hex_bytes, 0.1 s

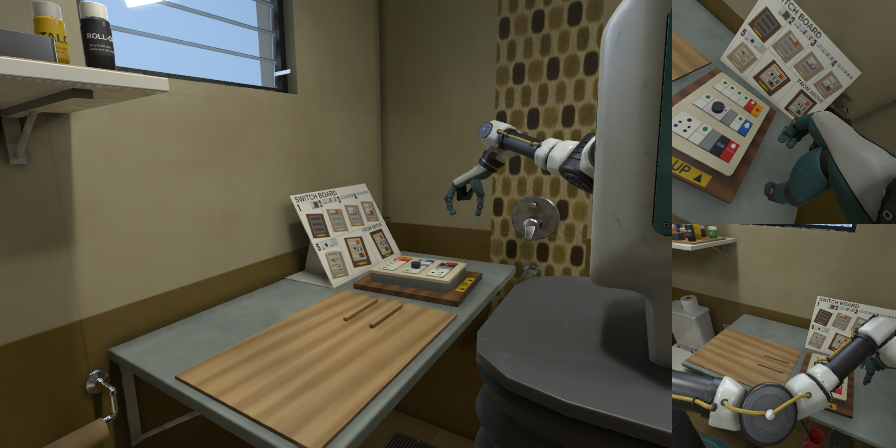R 371 188 1149, -1 100 0, -84 -1 54, 56, tips 15 11 125, 24 82 126, 6 82 126, -10 40 66, -21 39 60. Base. Camera 393, -1 18 98, 100 4 0

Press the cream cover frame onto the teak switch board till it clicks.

done
